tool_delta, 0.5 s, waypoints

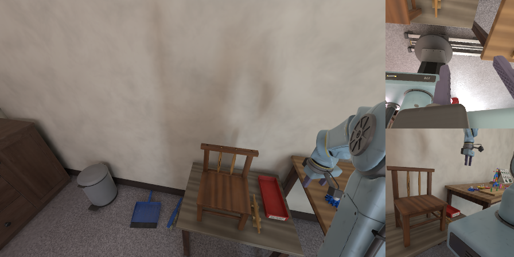R 424 487 347, 0 100 0, 99 0 11, 58. Camera 1488, 0 57 82, 100 0 0

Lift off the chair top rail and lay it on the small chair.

R615397506500500431500
